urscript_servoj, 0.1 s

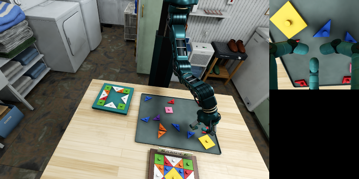R joints -13 53 60 27 -82 141, 653 183 76, 0 1 -100, -56 -83 0, 24, tips 0 -20 137, 18 10 136, -17 10 136. Torso joints 603. Base. Camera 1057 -128 732, -68 -9 -73, -17 99 4
servoj([-0.2254, 0.9225, 1.0401, 0.4683, -1.4307, 2.4527])
rq_move(214)
set_thumb([0.000, -0.020, 0.137])
set_index([0.018, 0.010, 0.136])
set_middle([-0.017, 0.010, 0.136])
set_torso([0.603])
set_base([0.000, 0.000, 0.0000])

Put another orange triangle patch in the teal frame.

servoj([-0.1623, 0.9234, 1.0400, 0.4125, -1.3986, 2.5311])
set_middle([-0.018, 0.010, 0.136])
set_base([0.000, 0.000, -0.0005])
